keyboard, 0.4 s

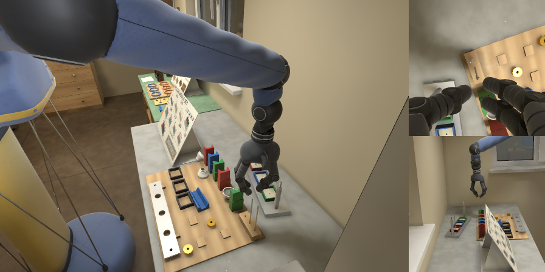R 137 528 513, -5 100 -4, -100 -5 5, 14, tips 0 -19 176, 15 18 178, -15 17 178. Base. Camera 1471, -2 54 84, 100 4 0

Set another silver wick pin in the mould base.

> a1 f5 s2 x1
